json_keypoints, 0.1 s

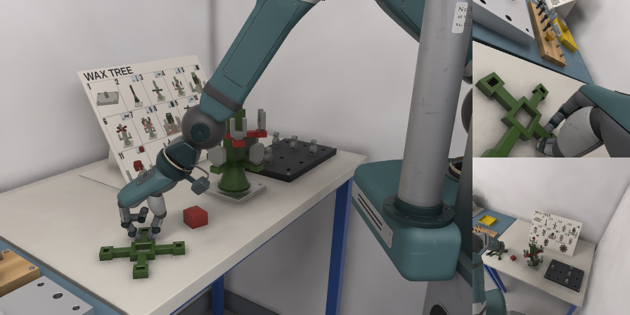R 143 572 816, 15 1 -99, -5 100 0, 2, tips 15 34 124, 16 58 125, 7 43 72. Base. Camera -572 439 1220, 94 -5 -34, -5 -100 1
{"arm": {"points": [125.0, 570.9, 935.0, 144.0, 561.2, 816.4, 143.0, 582.7, 816.4], "thumb": [15.2, 33.9, 123.9], "index": [15.9, 57.7, 125.0], "middle": [6.6, 43.3, 71.9]}, "base": [0.0, 0.0, 0.000]}

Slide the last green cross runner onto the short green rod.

{"arm": {"points": [124.8, 570.8, 935.0, 143.8, 561.9, 816.4, 142.9, 581.9, 816.5], "thumb": [16.2, 48.6, 118.5], "index": [17.7, 44.4, 119.7], "middle": [6.6, 43.3, 68.9]}}
